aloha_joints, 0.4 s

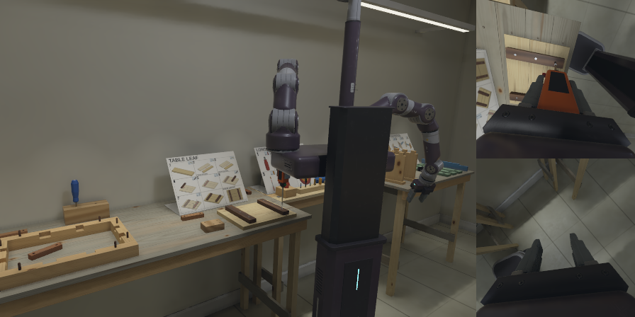R joints 93 63 30 70 69 29 38, 142 -631 896, 45 -12 -88, -26 -96 0, 55. L joints -29 27 24 124 8 4 126, 301 50 1033, 0 -1 -100, -97 -24 0, 46. Torso joints 887. Base. Camera -1053 763 1414, 92 -33 -20, -33 -94 2
[-0.510, 0.472, 0.426, 2.162, 0.131, 0.073, 2.197, 0.49, 1.618, 1.093, 0.515, 1.222, 1.204, 0.511, 0.663, 0.59, 0.887, 0.000, 0.000, 0.000]

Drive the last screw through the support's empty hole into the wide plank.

[-0.511, 0.488, 0.449, 2.141, 0.149, 0.055, 2.180, 0.39, 1.618, 1.094, 0.515, 1.221, 1.205, 0.511, 0.663, 0.59, 0.887, 0.000, 0.000, 0.000]
